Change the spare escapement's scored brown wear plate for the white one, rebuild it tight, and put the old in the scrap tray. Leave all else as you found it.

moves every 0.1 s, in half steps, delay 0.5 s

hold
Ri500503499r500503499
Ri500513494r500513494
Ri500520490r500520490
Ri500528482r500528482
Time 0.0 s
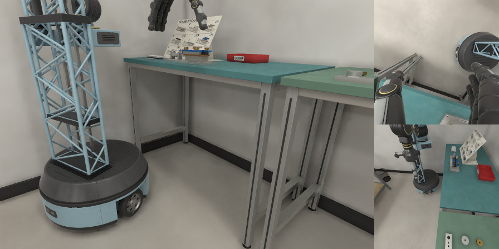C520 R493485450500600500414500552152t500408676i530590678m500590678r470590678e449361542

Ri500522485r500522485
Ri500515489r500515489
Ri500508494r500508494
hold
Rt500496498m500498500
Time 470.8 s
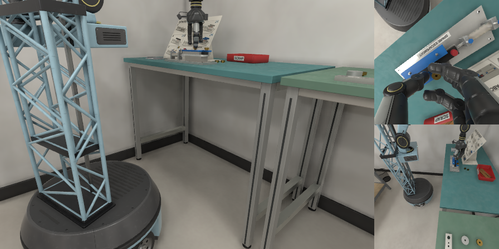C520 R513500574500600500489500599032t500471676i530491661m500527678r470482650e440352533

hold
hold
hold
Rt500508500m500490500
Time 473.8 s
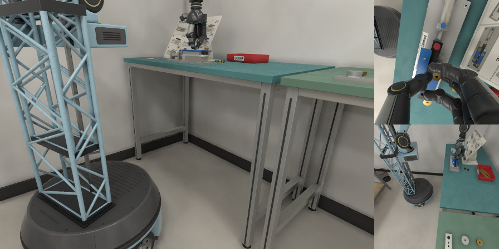C520 R513501574500600500573500569018t500479675i530491661m500520680r470482650e434354541

R498504498500600500500e468524545
R498504498500602500500
R498506498498602500500
R498506498498600500500
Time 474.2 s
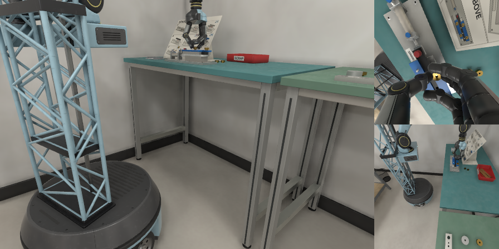C520 R513501574500600501599500512017t500480675i530491661m500521680r470482650e430357547

R498506498500600500500
R496508500500600500500e468540551
R496508500500600500500e468546555
R496510502498598500500
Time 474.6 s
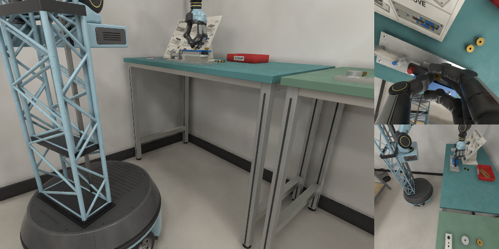C520 R513501574500600501576500436012t500485673i530491661m500520680r470482650e422362557

R496510502498598502500
R496510502498596502500t500488506m500499499
R496510502500596500500t500480508m500498498
R498510502500596500500t500475509m500497497e474554547
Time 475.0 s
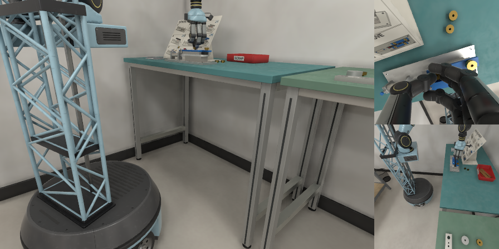C520 R513500574501600501515501401007t500488671i530491661m500518679r470482650e415369566

R500512504498594502500t500471509
R502514504498592502500t500467508m500499500
R502516504498564502500t500465507m500501501
Rt500489501m500502502
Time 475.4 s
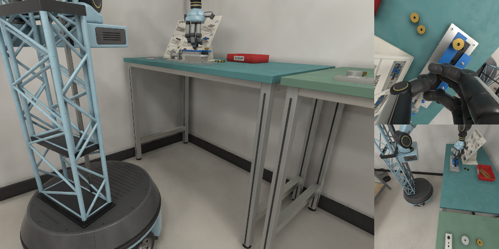C520 R513500574501600501448501415008t500487673i530491661m500517678r470482650e410377574

R502506500500504500500t500513497m500503504
Rt500522495m500501503
Rt500520496m500499503
R502498500500490500500t500513497m500496501
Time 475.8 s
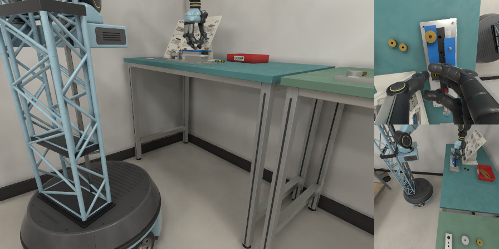C520 R512501574500600500409500459032t500459681i530491661m500515676r470482650e406386582

R502496500500474500500m500494498
R500494500500448500500t500510497m500492496e507476482
R500494500500424500500t500512495m500495496
R500496500500410500500t500514494m500496496
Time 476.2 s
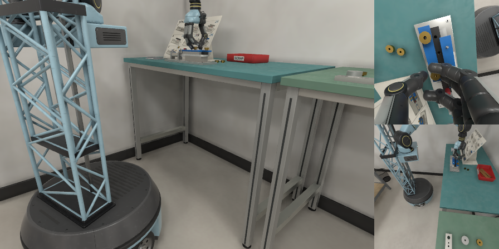C520 R512501574500600500408500461026t500470678i530491661m500519680r470482650e406387582

R500496498500404500500t500514494m500496496
R500498498500404500500m500494495e524458461
R500502500500404500500t500505499m500492496
R500502500500402500500t500496503m500493498
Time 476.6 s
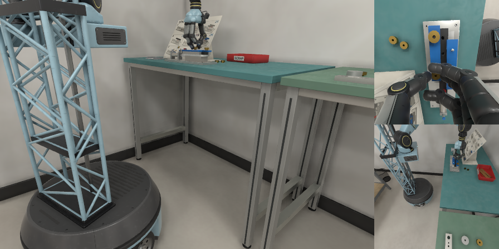C520 R513501574500600500427500432018t500478676i530491661m500519680r470482650e408382578

R500502500500400500500t500488506m500493501
R500504500500400500500t500480507m500493502e528466459
R498504504500400500500t500474507m500494502
R498506506500402500500t500470506m500499503
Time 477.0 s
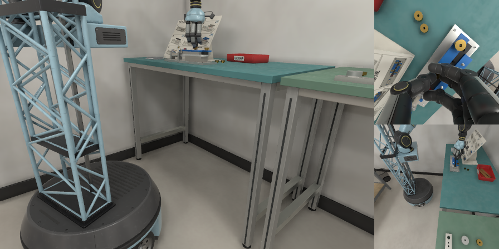C520 R513500574501600500487500401006t500488672i530491661m500517676r470482650e413372570

R500508504500402502500t500490501m500502502
R498510504500400502500t500508498m500505502
R498510504500400502500t500516497m500508501
R496510504500400502500t500515496m500510500e529484465
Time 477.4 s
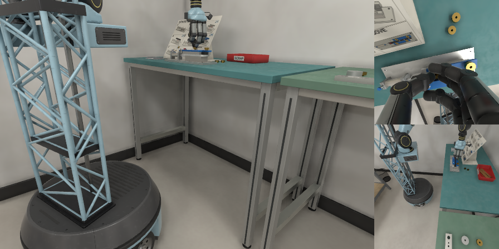C520 R513499573501600500548500412010t500480676i530491661m500513677r470482650e417366562

R498508502500402502500m500511500e529486467
R500508502500402502500t500505498m500511500e531486467
R502506500502400502500m500509502e531486465
R500506500500400502500m500497501
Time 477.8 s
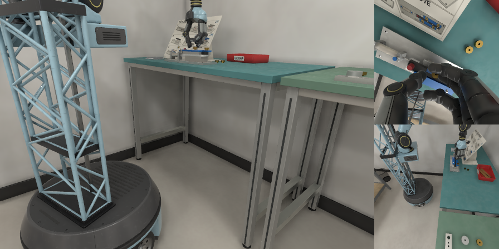C520 R513499574500600500594500465025t500466679i530491661m500514678r470482650e423360553

R500506500500404500500m500493500
R500506500500434500500t500501500m500491500
R500504498502472500500t500502500
R500502500t500504500m500491499
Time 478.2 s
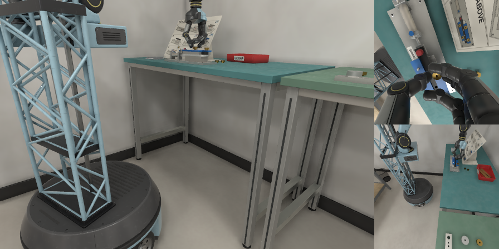C520 R513500574500600500593500536024t500478676i530491661m500524678r470482650e429356546

Rt500506499m500487497
Rt500504499m500486496
Rt500504498m500484494
Rm500482493
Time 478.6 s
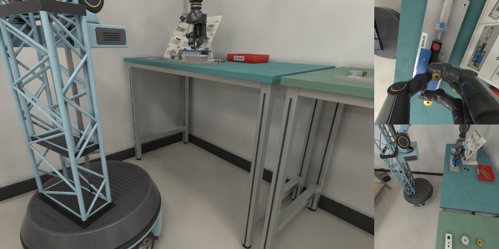C520 R513501574500600500559500581020t500478676i530491661m500521679r470482650e435354540

Rt500503497m500481492
Rt500504497m500480492
Rt500504497m500480492
Rt500505497m500480492
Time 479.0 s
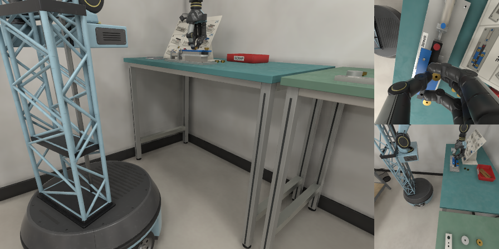C520 R513501574500600501559500581019t500477676i530491661m500519679r470482650e435354539

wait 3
R498500494498542500500
R498502494498584502500
R496502496500602502500
R496502496500604500500e468516541
R496502496500606500500
R494502498498606500500
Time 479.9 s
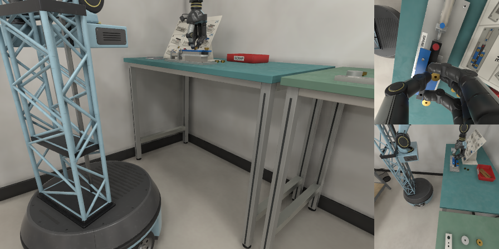C520 R513501574500600501561500579018t500476674i530491661m500518679r470482650e434354540

R494502496500604502500
R494502498500604500500e466524547
R494502498500604500500
R492502500500604500500
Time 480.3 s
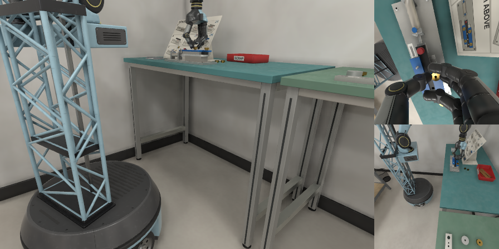C520 R513501574500600501596500530017t500477674i530491661m500517679r470482650e431356546

R494502500500604502500
R494502502500604502500e464540551
R494502502500602500500
R494502504500600500500
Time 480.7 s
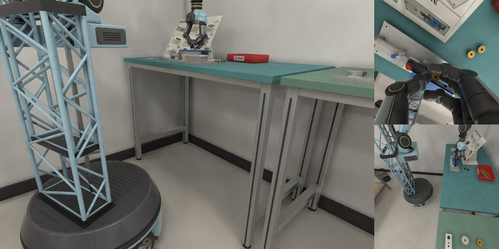C520 R514501574500600501590500457017t500477674i530491661m500517678r470482650e425360554

R494502504500600500500
R496504504500598500500e468548551
R496502504500598500500
R496502506500596500500t500501502m500501500
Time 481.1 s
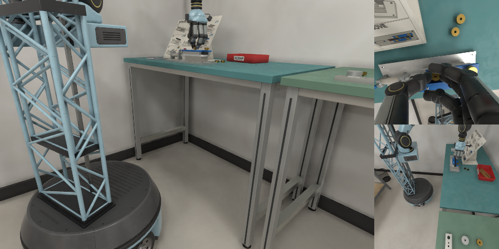C520 R513501573500600501539501408017t500477674i530491661m500517678r470482650e418367563

R498504506500596500500t500502503
R498504504500596500500t500504504m500502500e478552541
R498504502500572502500t500506503
R498502500500536502500t500509502m500498499
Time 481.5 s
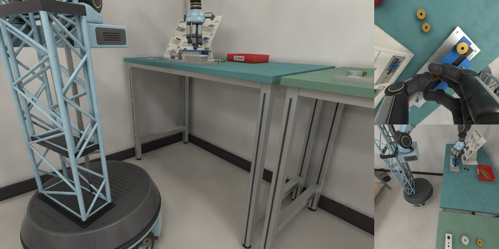C520 R513501573501600500462501408016t500476674i530491661m500516678r470482650e410377575

Rt500511498m500495498
Rt500511495m500493498
Rt500500497m500502500
Rt500480499m500511500
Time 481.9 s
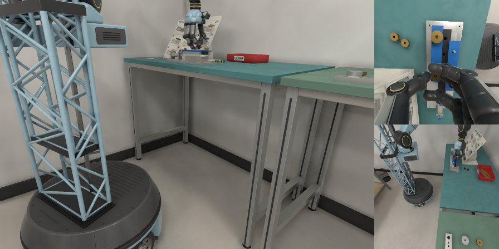C520 R512501574501600500416501445020t500475677i530491661m500519679r470482650e407384580

Rt500477499m500512499
Rt500474500m500511500
Rt500495499m500502500
Rt500509499m500498501
